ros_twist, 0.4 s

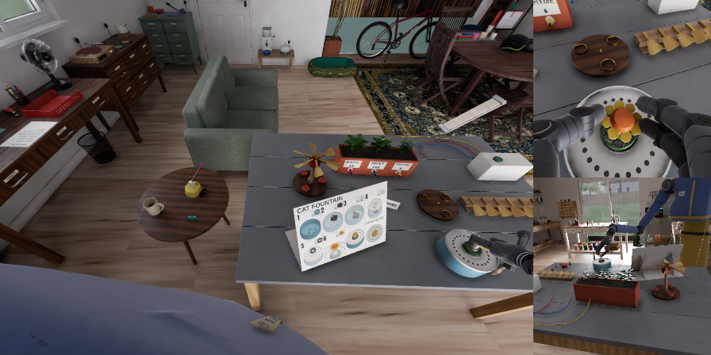R 862 -503 930, 71 9 -70, 12 -99 -1, 39, tips 0 -32 177, 15 27 178, -15 32 179. Base. Camera 122 32 1714, 56 35 -75, 52 -86 -1

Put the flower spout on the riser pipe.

twist: {linear: {x: -0.001, y: 0.005, z: -0.011}, angular: {x: -0.17, y: 0.00, z: 0.00}}
gripper: {position: 0.024}
thumb: {thumb_x: 0.000, thumb_y: 0.000, thumb_z: 0.000}
index: {index_x: 0.000, index_y: 0.000, index_z: 0.000}
middle: {middle_x: 0.000, middle_y: 0.000, middle_z: 0.000}
cmd_vel: {linear: {x: 0.000, y: 0.000}, angular: {z: 0.000}}
